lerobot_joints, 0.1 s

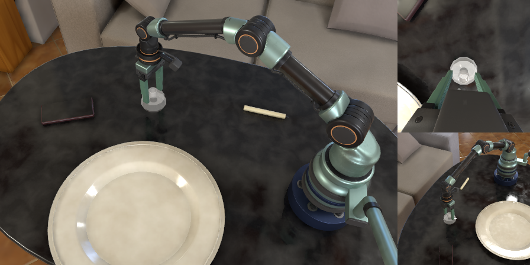R joints 20 62 55 64 0, 525 -193 51, 0 0 -100, -34 -94 0, 54. Camera 257 496 850, 10 -59 -80, -97 -24 5
{"j1.pos": 20.2, "j2.pos": 61.8, "j3.pos": 54.5, "j4.pos": 63.9, "j5.pos": -0.5, "grip.pos": 67}

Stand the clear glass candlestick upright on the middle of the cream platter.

{"j1.pos": 20.2, "j2.pos": 61.7, "j3.pos": 54.7, "j4.pos": 63.8, "j5.pos": -0.5, "grip.pos": 18}
